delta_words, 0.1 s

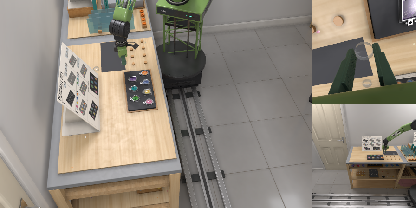R -223 1287 1458, 0 100 0, 13 0 -99, 32. Base. Camera 1359, -2 75 66, 100 3 0

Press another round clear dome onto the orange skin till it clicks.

R right 56 down 3 near 20 tipaway 0 close 6 B500500500
